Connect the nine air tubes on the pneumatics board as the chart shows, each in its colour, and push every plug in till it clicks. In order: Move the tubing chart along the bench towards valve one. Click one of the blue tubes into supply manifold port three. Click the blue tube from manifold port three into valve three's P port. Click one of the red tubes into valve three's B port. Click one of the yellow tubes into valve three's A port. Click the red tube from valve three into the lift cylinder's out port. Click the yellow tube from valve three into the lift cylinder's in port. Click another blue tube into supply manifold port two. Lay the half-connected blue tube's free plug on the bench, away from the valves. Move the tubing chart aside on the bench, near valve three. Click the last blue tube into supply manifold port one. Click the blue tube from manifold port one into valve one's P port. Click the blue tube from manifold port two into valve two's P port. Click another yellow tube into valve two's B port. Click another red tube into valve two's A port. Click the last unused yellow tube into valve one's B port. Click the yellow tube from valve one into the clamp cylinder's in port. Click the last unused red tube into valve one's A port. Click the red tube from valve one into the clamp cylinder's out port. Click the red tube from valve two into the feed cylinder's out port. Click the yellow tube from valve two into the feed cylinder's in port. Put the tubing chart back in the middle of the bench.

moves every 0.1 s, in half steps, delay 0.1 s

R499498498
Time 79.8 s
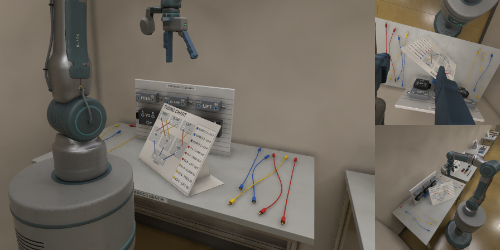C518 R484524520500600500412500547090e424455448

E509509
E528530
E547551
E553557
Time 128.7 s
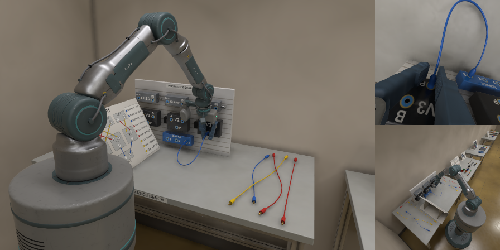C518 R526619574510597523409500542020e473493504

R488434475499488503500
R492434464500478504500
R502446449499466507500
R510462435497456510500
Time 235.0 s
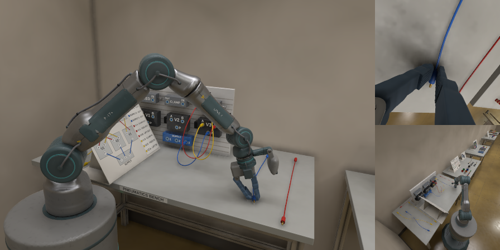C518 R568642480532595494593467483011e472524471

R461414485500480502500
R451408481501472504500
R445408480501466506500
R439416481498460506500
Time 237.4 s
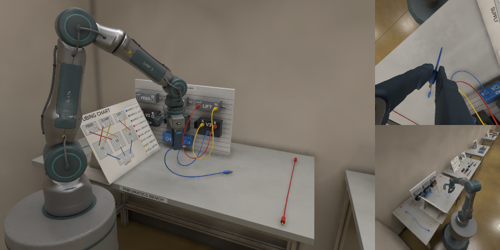C518 R490609513504599510475491596011e417496467

R458518584499456498500
R463520588500456496500
R468524591500458496500
R475528595499460497500
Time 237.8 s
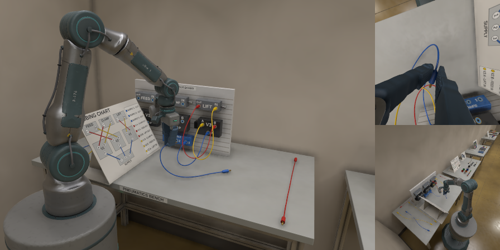C518 R481614535504600509441495580011e420498476

R481532597500460497500
R488536600501462496500
R492540602501464496500
R498544602502468496500
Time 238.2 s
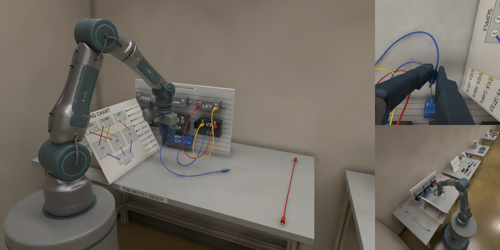C518 R478622556504600508420498560011e427503491

R506546601502470496500
R509544590501474497500
R512540576502482499500
R514532558504490498500
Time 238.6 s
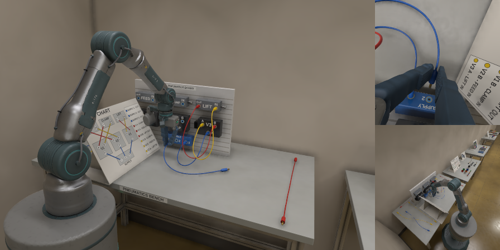C518 R480632576504600508410500543011e434513507

R515524540
R509512520
hold
hold
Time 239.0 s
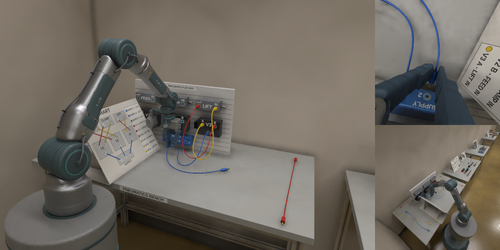C518 R482636582504599509409500541011e436516511

hold
hold
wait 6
R506500513502498499500
R510500526
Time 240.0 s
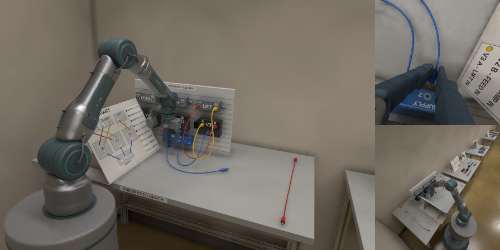C518 R482636582504599510409500542011e437517512

R510500526502498499500
R507498516
R505496511
R504496509
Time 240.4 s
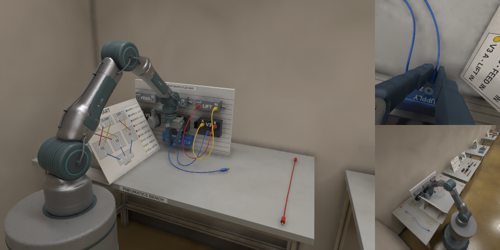C518 R485636587505599511408500540011e438519515

R504498509
R503498507
R500498504
R501496506
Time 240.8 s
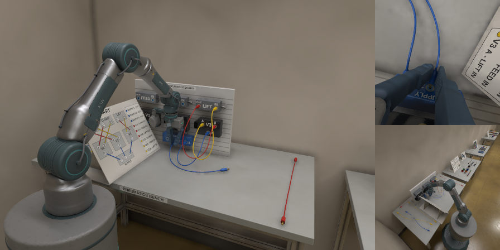C518 R485636589505599511409500540011e438520516

hold
hold
hold
hold
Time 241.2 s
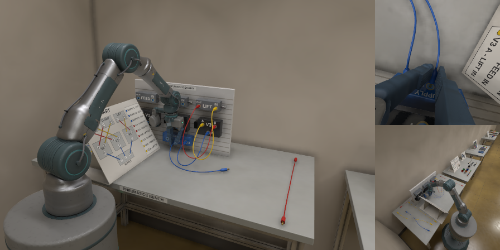C518 R485636589505599511409500541011e439520516

R502496504504500498500
R502494505507500497500
R504492509509500496500
R505490511509500496500
